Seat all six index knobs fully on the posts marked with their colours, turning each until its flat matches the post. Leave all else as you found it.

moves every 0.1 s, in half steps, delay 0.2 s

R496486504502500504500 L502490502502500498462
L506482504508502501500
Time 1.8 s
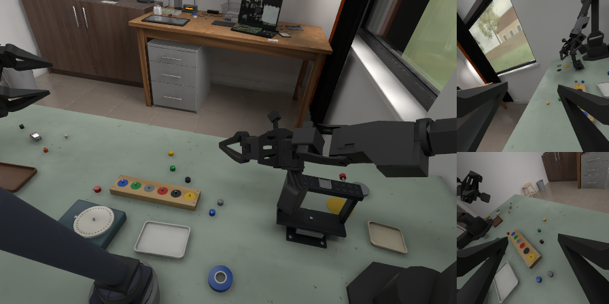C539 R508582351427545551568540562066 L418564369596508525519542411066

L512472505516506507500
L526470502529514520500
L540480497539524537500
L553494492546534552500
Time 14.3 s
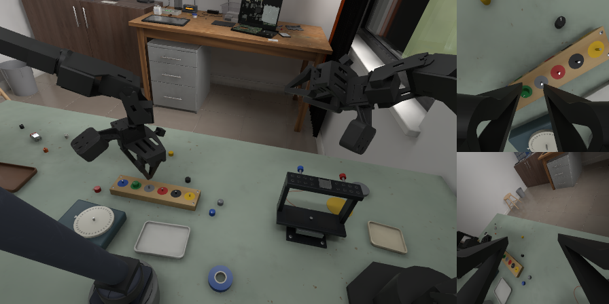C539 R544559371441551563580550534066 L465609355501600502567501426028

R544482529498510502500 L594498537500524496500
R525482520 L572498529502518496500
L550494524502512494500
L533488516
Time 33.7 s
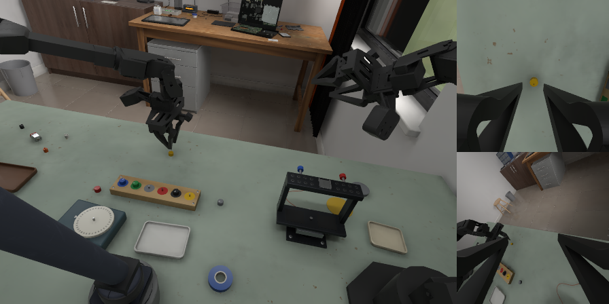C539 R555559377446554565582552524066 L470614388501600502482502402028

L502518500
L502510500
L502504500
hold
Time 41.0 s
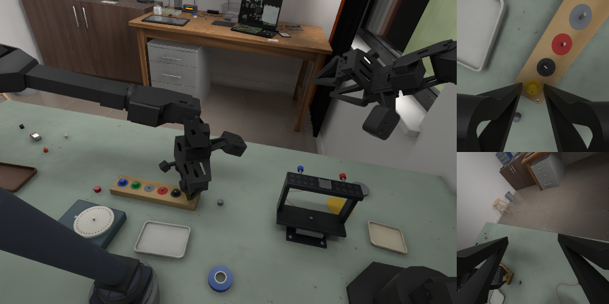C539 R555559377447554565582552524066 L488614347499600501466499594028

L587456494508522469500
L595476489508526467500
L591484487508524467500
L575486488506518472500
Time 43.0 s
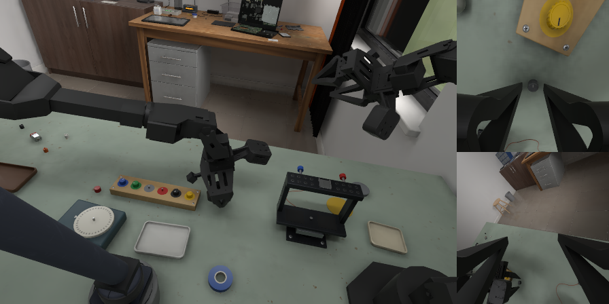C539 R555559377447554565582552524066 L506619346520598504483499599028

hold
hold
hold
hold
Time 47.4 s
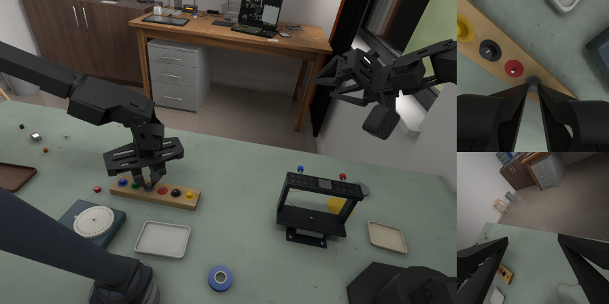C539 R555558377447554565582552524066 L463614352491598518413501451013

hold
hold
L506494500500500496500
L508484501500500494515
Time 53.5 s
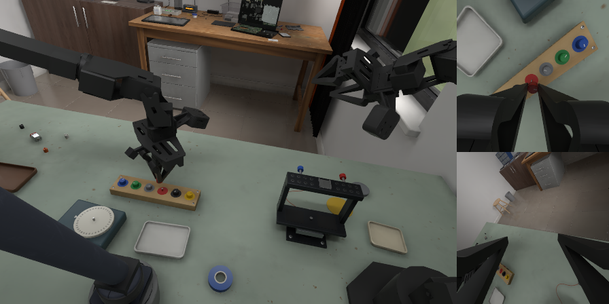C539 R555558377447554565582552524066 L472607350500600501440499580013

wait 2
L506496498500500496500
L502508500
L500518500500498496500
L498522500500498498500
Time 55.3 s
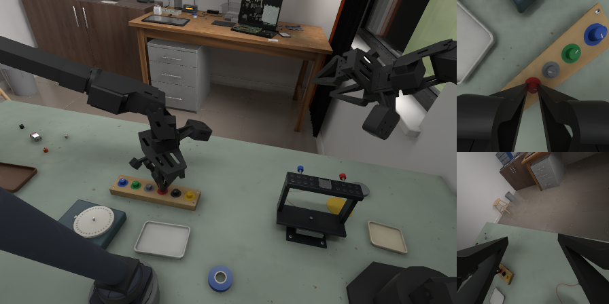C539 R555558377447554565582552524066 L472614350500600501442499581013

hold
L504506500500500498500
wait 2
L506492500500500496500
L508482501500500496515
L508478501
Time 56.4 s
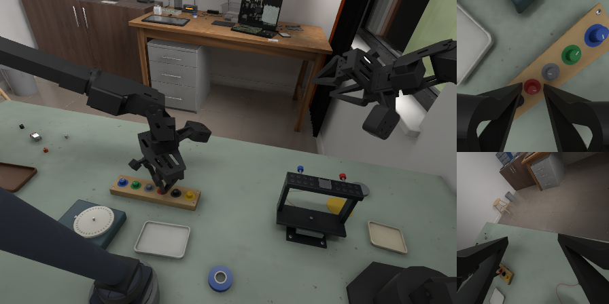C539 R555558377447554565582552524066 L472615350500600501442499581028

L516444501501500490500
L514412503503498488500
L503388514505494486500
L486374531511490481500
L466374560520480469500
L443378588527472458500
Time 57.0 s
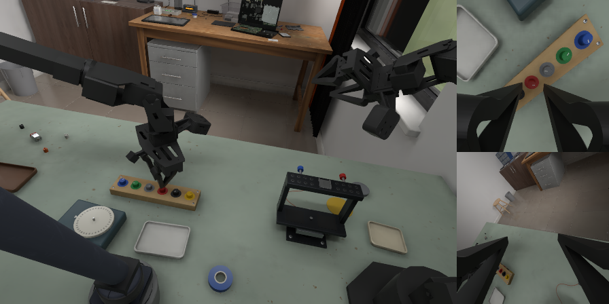C539 R555558377447554565582552524066 L471606350502600503440499580028

L430388607532466448500
L419396614534466442500
L415408614532466440500
L414416612531468438500
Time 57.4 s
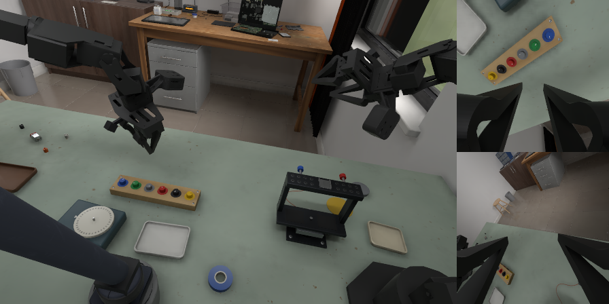C539 R555558377447554565582552524066 L461591364521596519428502570028

L414420612527472436500
L416422608525474436500
L420428600523478439500
L432436585518482445500
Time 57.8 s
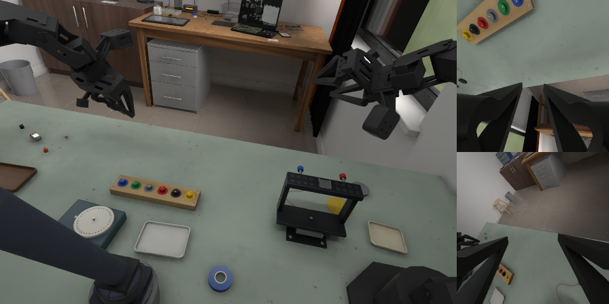C539 R555558377447554565582552524066 L447581382545581538420517558028

L447448562513488457500
L465460544510490469500
L480470525
hold
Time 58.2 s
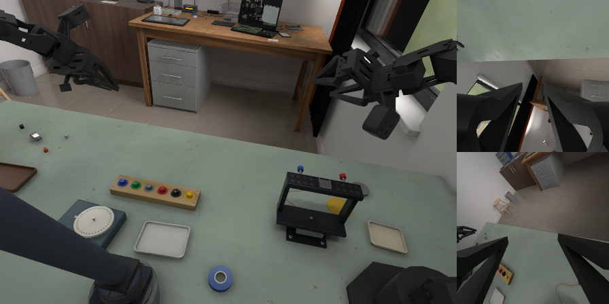C539 R555558377447554565582552524066 L437574393559565548422531554028

hold
hold
L498480504504500494500
hold
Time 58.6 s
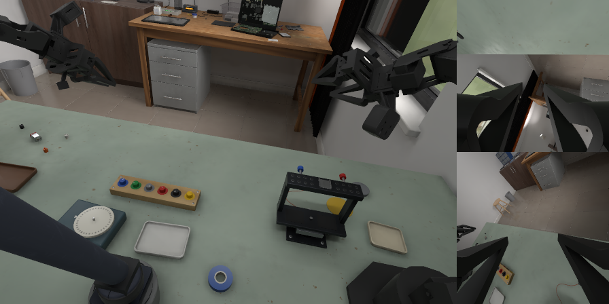C539 R555558377447554565582552524066 L437574394560564549422533553028

hold
hold
hold
hold
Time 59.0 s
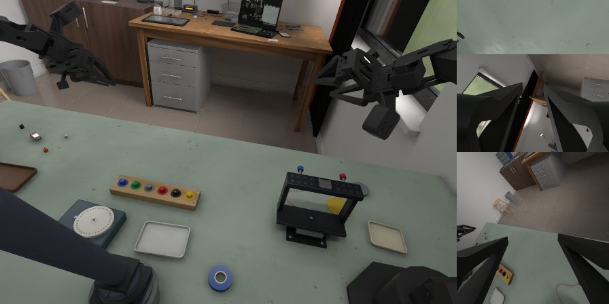C539 R555558377447554565582552524066 L437574394560563549422533553028

hold
hold
hold
hold
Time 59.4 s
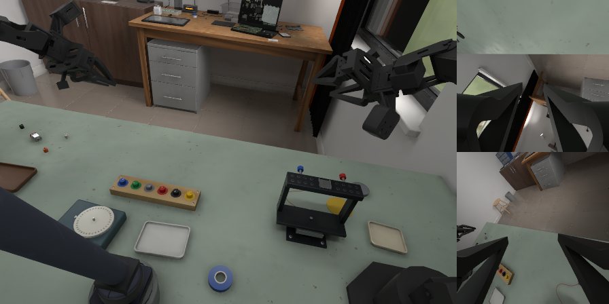C539 R555558377447554565582552524066 L437574394560563549422533553028

hold
hold
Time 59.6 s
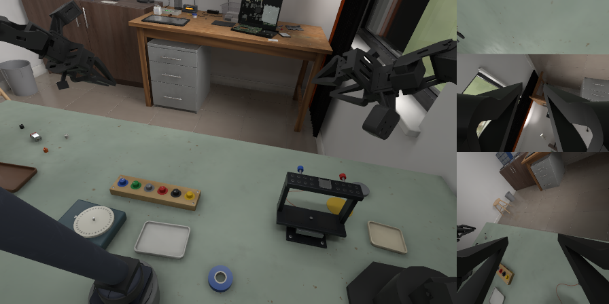C539 R555558377447554565582552524066 L437574394560563549422533553028

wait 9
L498482504
done
